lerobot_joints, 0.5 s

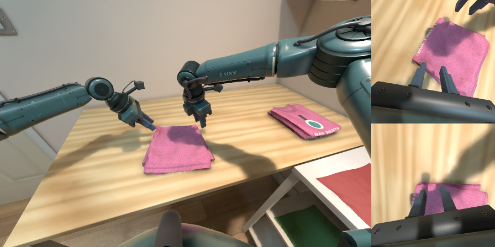R joints 114 15 -119 84 -79 80 -51, 532 -106 873, 17 -24 -96, -91 -41 -6, 32. L joints 86 43 -84 94 101 -61 -25, 532 89 874, 18 -55 -82, -96 -29 -2, 32. Torso joints 264. Base. Camera 115 -8 1204, 78 -7 -63, -9 -100 0
{"right_j1.pos": 114.0, "right_j2.pos": 15.3, "right_j3.pos": -118.7, "right_j4.pos": 84.1, "right_j5.pos": -79.4, "right_j6.pos": 79.6, "right_j7.pos": -51.2, "right_grip.pos": 29, "left_j1.pos": 85.9, "left_j2.pos": 42.5, "left_j3.pos": -83.5, "left_j4.pos": 94.1, "left_j5.pos": 100.6, "left_j6.pos": -61.0, "left_j7.pos": -25.0, "left_grip.pos": 29, "t1.pos": 264.0, "forward.pos": 0.0, "left.pos": 0.0, "turn_left.pos": 0.0}

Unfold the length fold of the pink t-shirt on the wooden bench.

{"right_j1.pos": 117.7, "right_j2.pos": 19.5, "right_j3.pos": -118.4, "right_j4.pos": 96.8, "right_j5.pos": -84.0, "right_j6.pos": 78.4, "right_j7.pos": -60.2, "right_grip.pos": 29, "left_j1.pos": 90.5, "left_j2.pos": 49.0, "left_j3.pos": -87.9, "left_j4.pos": 107.7, "left_j5.pos": 92.0, "left_j6.pos": -57.6, "left_j7.pos": -1.2, "left_grip.pos": 29, "t1.pos": 261.6, "forward.pos": 0.0, "left.pos": 0.0, "turn_left.pos": 0.0}
